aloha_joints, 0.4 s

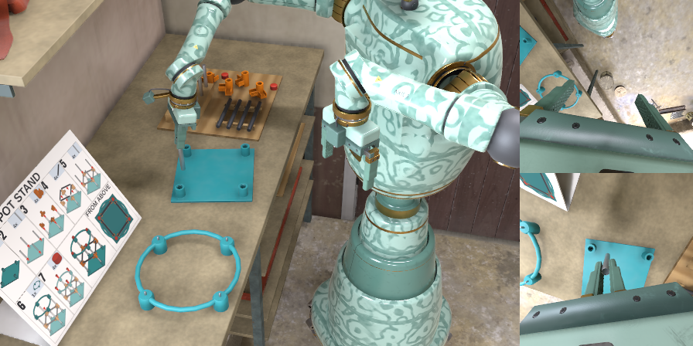R joints 100 41 -116 91 -115 73 34, 533 -246 150, 18 0 -98, -3 -100 0, 12. L joints 147 60 -119 131 155 -107 111, 313 253 379, 0 0 -100, -23 97 0, 110. Torso joints 416. Base. Camera 807 1109 1228, -26 -71 -66, -93 37 -4
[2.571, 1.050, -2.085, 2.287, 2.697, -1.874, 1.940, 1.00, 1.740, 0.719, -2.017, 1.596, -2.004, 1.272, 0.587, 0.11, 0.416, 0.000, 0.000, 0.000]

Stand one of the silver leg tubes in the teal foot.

[2.571, 1.051, -2.085, 2.287, 2.696, -1.874, 1.940, 1.00, 1.720, 0.629, -1.996, 1.558, -2.011, 1.282, 0.639, 0.00, 0.416, 0.000, 0.000, 0.000]
